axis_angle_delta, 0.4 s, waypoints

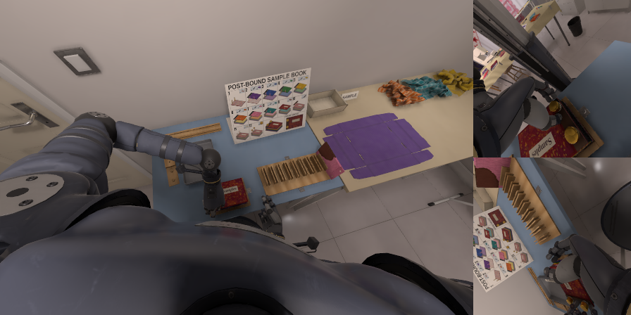R 264 -62 125, 82 58 3, 26 -33 -91, 16, tips 15 32 125, 24 62 125, 7 63 126, -9 40 66, -21 39 59. L 209 139 77, 0 1 -100, 96 28 0, 34, tips 15 -22 125, 24 -72 126, 6 -71 125, -10 -40 66, -22 -39 59. Base. Head 13 63. Camera 112 15 735, 44 11 -89, 23 -97 0

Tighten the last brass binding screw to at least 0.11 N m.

right position: 0.0 0.0 0.0; gripper: 1.6; thumb: 0.0 0.0 0.0; index: 0.0 0.0 0.0; middle: 0.0 0.0 0.0; ring: 0.0 0.0 0.0; little: 0.0 0.0 0.0
left position: -0.1 0.0 0.0; rotation: -0.01 0.00 1.00 50.4; thumb: 0.0 0.0 0.0; index: 0.0 -0.1 0.0; middle: 0.0 0.0 0.0; ring: 0.0 0.0 -0.1; little: 0.0 0.0 0.0
base: 0.0 0.0 0.0
